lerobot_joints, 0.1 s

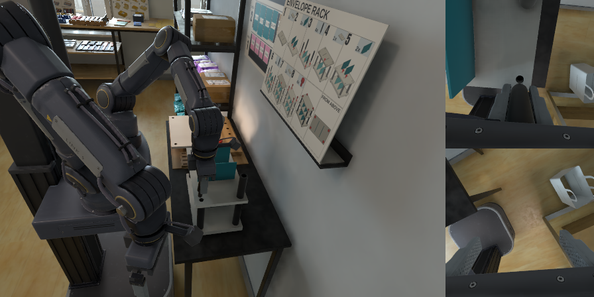R joints 39 -10 -11 121 -18 54 -22, 208 -451 241, 0 0 -100, -33 -94 0, 110. L joints -42 59 25 75 -34 71 78, 344 -211 228, 0 0 -100, 1 -100 0, 24. Torso joints 517. Base. Camera 250 -751 772, 21 78 -59, 98 -19 9
{"right_j1.pos": 39.4, "right_j2.pos": -10.0, "right_j3.pos": -10.6, "right_j4.pos": 120.9, "right_j5.pos": -17.8, "right_j6.pos": 54.3, "right_j7.pos": -22.3, "right_grip.pos": 100, "left_j1.pos": -42.5, "left_j2.pos": 58.9, "left_j3.pos": 25.1, "left_j4.pos": 75.2, "left_j5.pos": -33.6, "left_j6.pos": 71.1, "left_j7.pos": 77.6, "left_grip.pos": 22, "t1.pos": 516.8, "forward.pos": 0.0, "left.pos": 0.0, "turn_left.pos": 0.0}

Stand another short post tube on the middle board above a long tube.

{"right_j1.pos": 39.4, "right_j2.pos": -10.0, "right_j3.pos": -10.6, "right_j4.pos": 120.9, "right_j5.pos": -17.8, "right_j6.pos": 54.3, "right_j7.pos": -22.4, "right_grip.pos": 100, "left_j1.pos": -43.6, "left_j2.pos": 58.5, "left_j3.pos": 24.0, "left_j4.pos": 76.7, "left_j5.pos": -35.1, "left_j6.pos": 69.2, "left_j7.pos": 79.1, "left_grip.pos": 19, "t1.pos": 516.8, "forward.pos": -0.1, "left.pos": 0.1, "turn_left.pos": 0.0}
